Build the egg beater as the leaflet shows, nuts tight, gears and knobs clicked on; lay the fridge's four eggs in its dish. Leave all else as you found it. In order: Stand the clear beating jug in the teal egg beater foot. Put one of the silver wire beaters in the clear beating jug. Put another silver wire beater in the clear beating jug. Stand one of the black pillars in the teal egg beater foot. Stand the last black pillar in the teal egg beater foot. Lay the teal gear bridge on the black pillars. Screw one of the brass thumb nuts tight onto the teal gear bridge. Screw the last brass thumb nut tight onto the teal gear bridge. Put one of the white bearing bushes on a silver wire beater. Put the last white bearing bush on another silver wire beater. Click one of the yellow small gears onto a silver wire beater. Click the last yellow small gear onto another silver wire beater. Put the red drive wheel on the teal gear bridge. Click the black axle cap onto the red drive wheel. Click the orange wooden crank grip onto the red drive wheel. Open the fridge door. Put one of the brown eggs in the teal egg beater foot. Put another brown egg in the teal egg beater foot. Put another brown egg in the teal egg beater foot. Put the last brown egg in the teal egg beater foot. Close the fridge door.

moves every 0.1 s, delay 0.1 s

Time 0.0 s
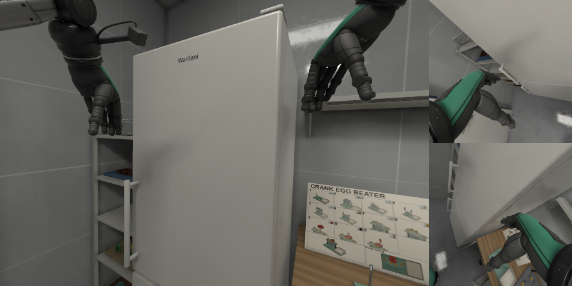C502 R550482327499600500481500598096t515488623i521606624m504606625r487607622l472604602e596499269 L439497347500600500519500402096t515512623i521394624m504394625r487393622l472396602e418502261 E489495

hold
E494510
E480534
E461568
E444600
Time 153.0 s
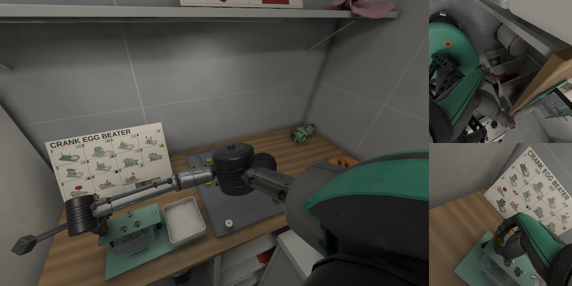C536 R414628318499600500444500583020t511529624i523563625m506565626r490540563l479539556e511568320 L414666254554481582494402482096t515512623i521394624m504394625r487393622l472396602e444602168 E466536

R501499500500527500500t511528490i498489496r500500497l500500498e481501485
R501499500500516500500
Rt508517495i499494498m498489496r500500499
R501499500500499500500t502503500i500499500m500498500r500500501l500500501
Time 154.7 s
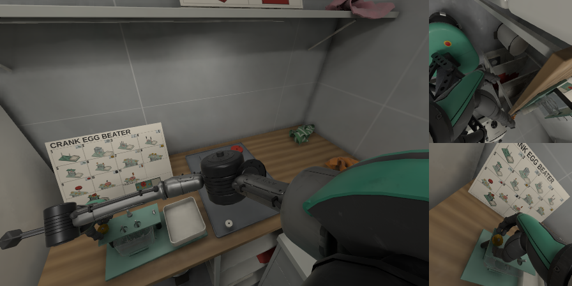C536 R414628318500600500465500594034t514522624i524571625m507571625r490540566l479539559e506569316 L414666254554481582494402482096t515512623i521394624m504394625r487393622l472396602e444602168 E466536

R504502516500486500500t501500500i500500501m500499500
R483502500500484500500t501506500i500498500m500498500
R472501482500483500500t502518496i499494498m499494498r500500498l500500498
R486500472500483501500t506531492i498488497m499489496r500500497e496497499
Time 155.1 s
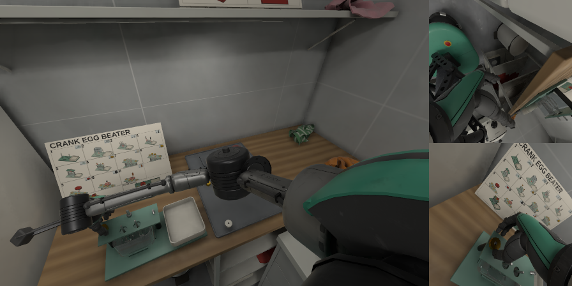C536 R411628320500600500448500585038t509517625i524570625m506569625r490540566l479539559e508568318 L414666254554482582494402482096t515512623i521394624m504394625r487393622l472396602e443602168 E466536

R510499481500483501500t506532490i499489497m499490496l501500497
R529500506500483500500t500490503i501505502m501505503r500500502l500500502
R530501521500486500500m500505503r500500502l500500502
R512502517500493499500t498480506m499500501
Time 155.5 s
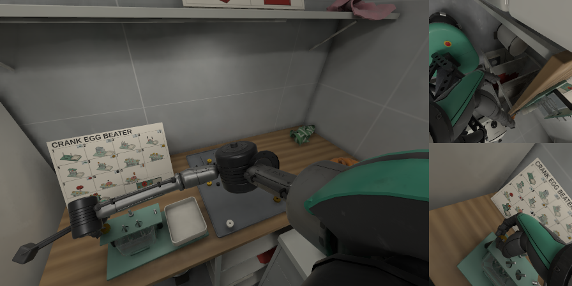C536 R416628316499600500428499569017t519537621i524565625m507573626r490540564l479539558e515567322 L415667254554481582494402481096t515512623i521394624m504394625r487393622l472396602e446602169 E466536

R493502503t497491501m499498499r500500501l500500501
R487500496t499497500m500499499
hold
Rt500501500
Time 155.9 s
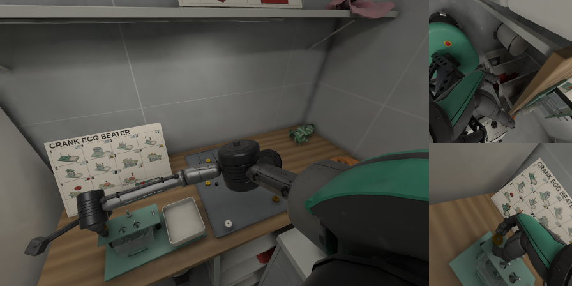C536 R414629318500600500426500567031t515524624i524570626m506570625r490540566l478539560e515566322 L414666254554481582494402482096t515512623i521394624m504394625r487393622l472396602e444602168 E466536

Rt500501500
hold
hold
R500499512500493500500
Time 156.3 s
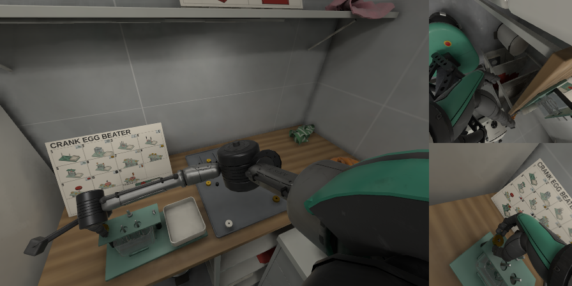C536 R414629318500600500426500567030t515524624i524569626m506570625r490540566l478539560e515566322 L414666254554481582494402482096t515512623i521394624m504394625r487393622l472396602e444602168 E466536

R498499519500486500500
R489499501500483500500e498494502
R482500476500484501500e487496496
R494499467500488501500t503507500
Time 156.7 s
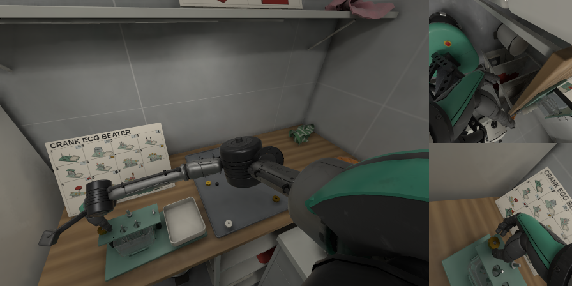C536 R413629321501600500416500555036t512519625i524569626m506570625r490540566l478539560e516565324 L414666254554481582494402482096t515512623i521394624m504394625r487393622l472396602e444602168 E466536

R513499478500492501500t507511499
R525500508t502504500
R523500530t500499500
R507501523t499498500m499495499
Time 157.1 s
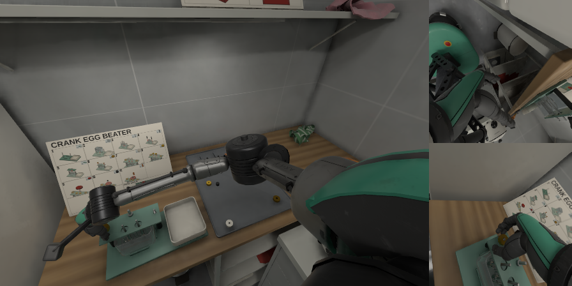C536 R417628316499600500410499543032t516526624i524570626m507576627r490540566l478539560e520564326 L415666254554481582494402481096t515512623i521394624m504394625r487393622l472396602e445602169 E466536

R491502504m499492498
R487500492i498494499m500498500
R493499495
Ri500499499m500501500
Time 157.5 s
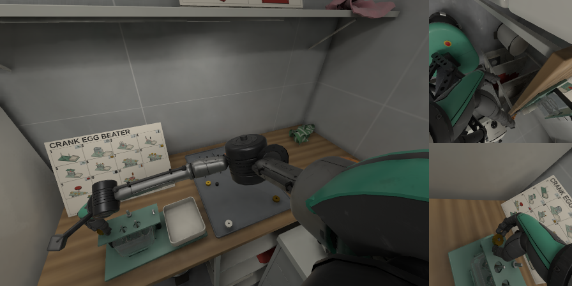C536 R414628318500600500410500544029t515524624i523569626m506569625r490540566l478539560e519564325 L414666253554481582494402482096t515512623i521394624m504394625r487393622l472396602e444602168 E466536

Ri501501500
hold
hold
R500499500t500502500i500498500m500498500
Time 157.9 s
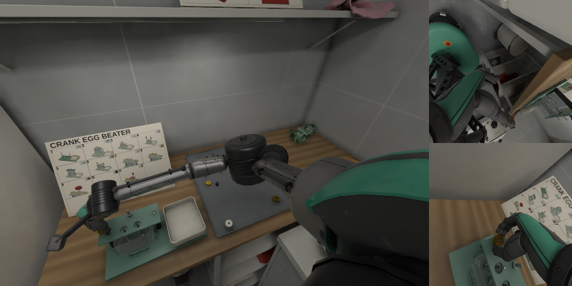C536 R414628318499600500410499544030t515524624i524569625m506569625r490540566l478539560e519564325 L414666254554481582494402482096t515512623i521394624m504394625r487393622l472396602e444602168 E466536

R501498500t500504500i500495500m500496500
R501499500t500504500i500495500m500496500
R500500500500502500500t500499500i500495500m500496500
R500501500500512499500i500495500m500501500e494501497
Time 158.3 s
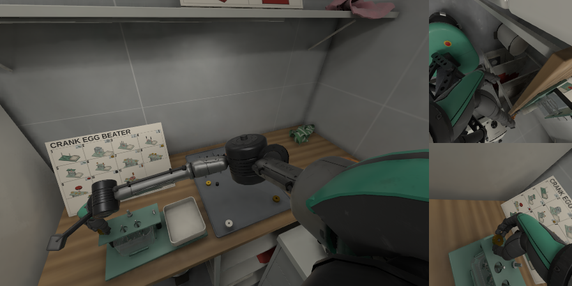C536 R414628318499600500410499544024t515526624i524565625m506566625r490540566l478539560e519564325 L414666254554481582494402482096t515512623i521394624m504394625r487393622l472396602e444602168 E466536

R500500500500523499500t500499500i500494500m500501500
R500500500500529500500t501511498i499495498m500495498r500500499l501500499
R501500500500530500500t502520495i498492497m500490497r500500497l501500497
R501500500501530500500e481505487
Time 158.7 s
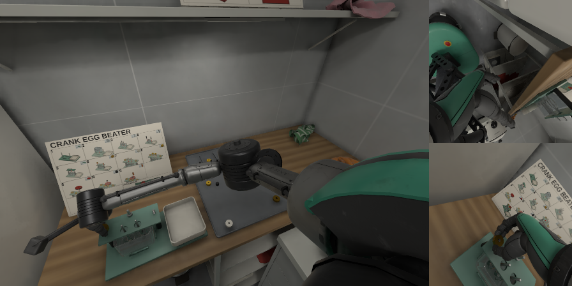C536 R414628318500600499429500570021t515527624i525562625m506566625r490540565l479539559e516566323 L415666254554481582494402482096t515512623i521394624m504394625r487393622l472396602e445602168 E466536

R501500501501531499500t502518494i498491497m499490496r500500497l501500497
R502500502500531499500t504520494i498490497m499487495r500500497l501500497
R503500502500529499500t506522492i497490496m499485493
R503500502501519500500t508525491i497490496m499482492r499500497l500500498
